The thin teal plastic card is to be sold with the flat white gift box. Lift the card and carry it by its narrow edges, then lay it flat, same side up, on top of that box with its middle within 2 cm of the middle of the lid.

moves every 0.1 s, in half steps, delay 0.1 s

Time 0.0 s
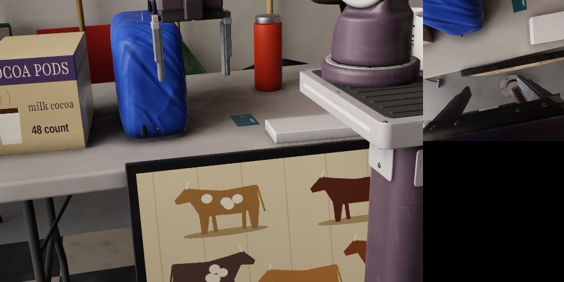C521 R488564508500600500598500520110e509450473

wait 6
R508502514500500500494
R518504531503498500482
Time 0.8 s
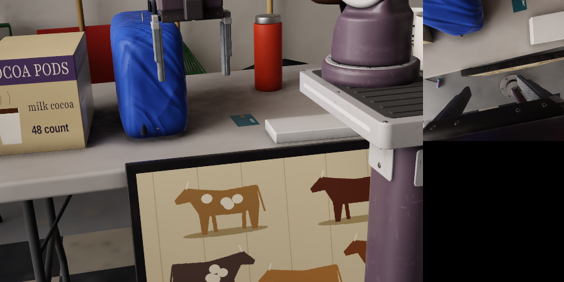C521 R488564508500600500598500520110e509450473

R532510553
R541512572506496501467
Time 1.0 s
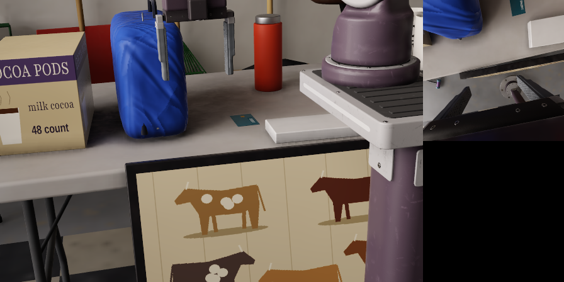C521 R490565512500600501598500521100e510451475

R548516589507496502500
R549518596510494503486
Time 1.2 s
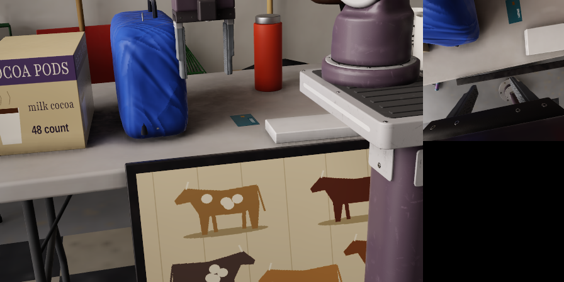C521 R495566520499600502598500522077e512452479

R547522600512494503500
R544524599512492503485
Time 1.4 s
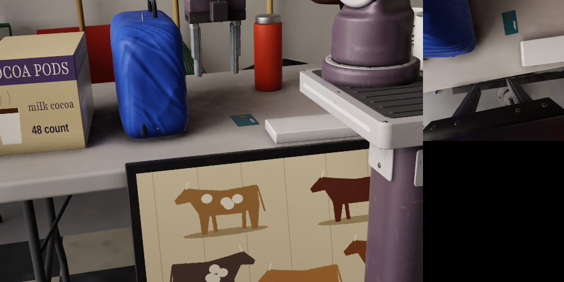C521 R499568530498600505597501524063e515455485

R541524602512492503500
R537528604514492502485
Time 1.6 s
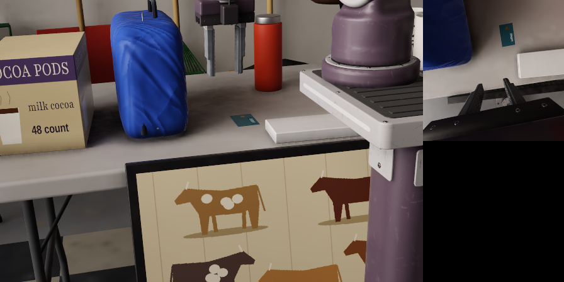C521 R504570540497600509596501526048e518458491

R533532602514492502500
R531536602514494502486
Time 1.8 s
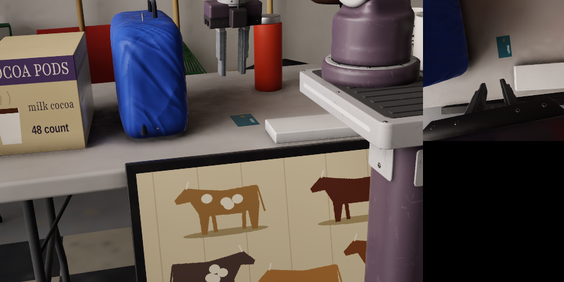C521 R507573550496599513596501529033e521462497

R529540603512494503500
R524544599512494503496
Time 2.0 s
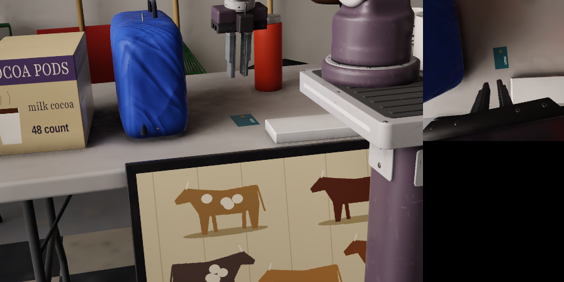C521 R511577560494599516595500531019e524468502

R520552595511494504500
R514556586510496503500
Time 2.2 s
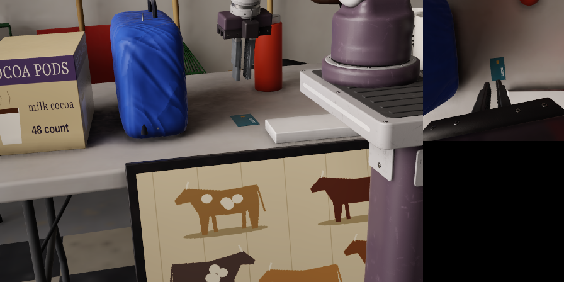C521 R513582570493598519594500533015e527475508

R509560573
R502556553506498501500
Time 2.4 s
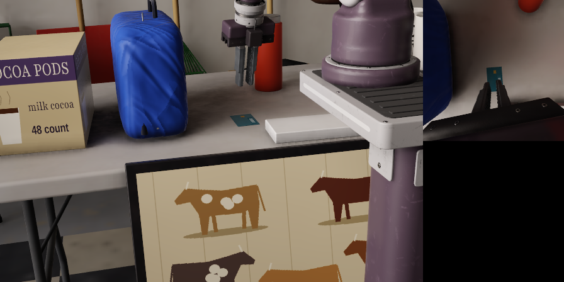C521 R515588578492597521594500534015e529484513

R499548533
R497534520
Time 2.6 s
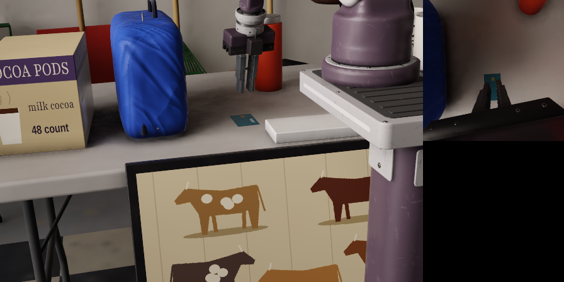C521 R515593583492597522594500535015e530493516

R497518510
hold
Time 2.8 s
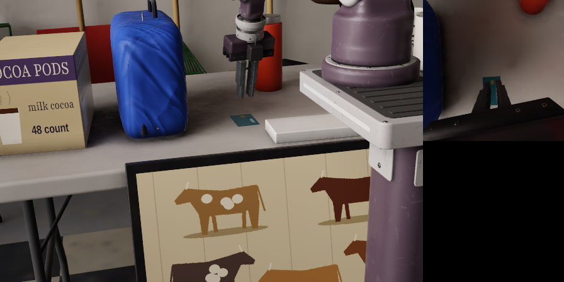C521 R515596584492597522594500535015e530497517

hold
hold
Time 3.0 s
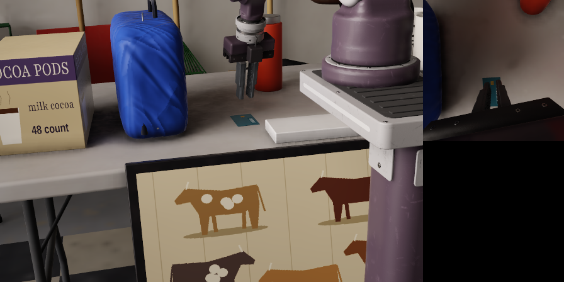C521 R515596585491597523594500535015e530498517

hold
hold
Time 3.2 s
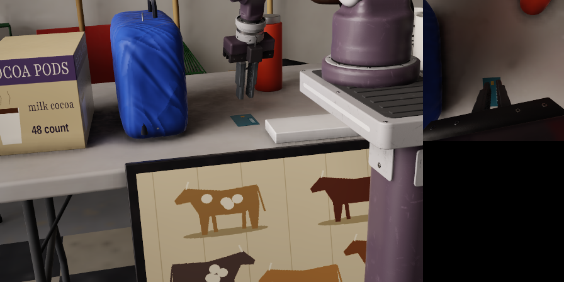C521 R515596585491597523594500535015e530498517

R499512506
R500524513
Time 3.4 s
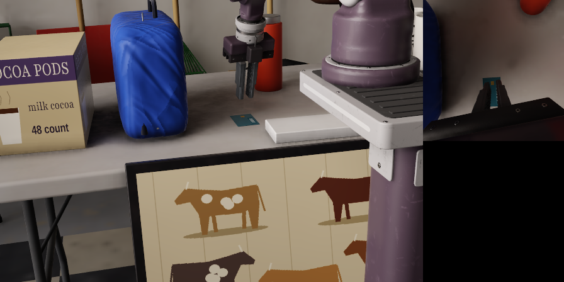C521 R515597585491597523594500535015e530498517

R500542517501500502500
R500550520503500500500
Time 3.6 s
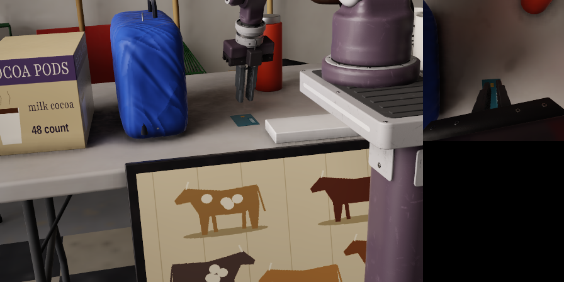C521 R515600586491597523594500535015e530501518

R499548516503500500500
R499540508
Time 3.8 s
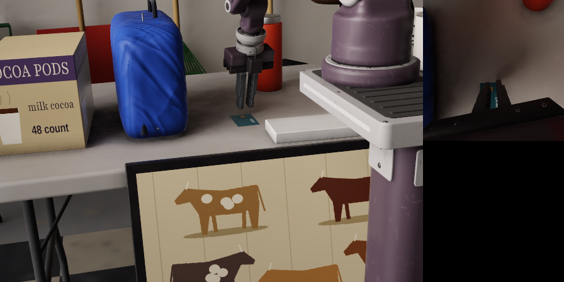C521 R515605588491597523594500535015e530507519

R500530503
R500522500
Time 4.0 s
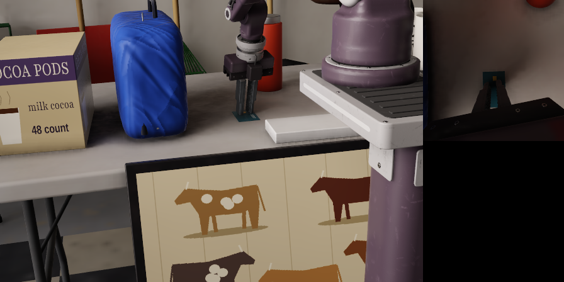C521 R515608589491597524594500535015e530512519

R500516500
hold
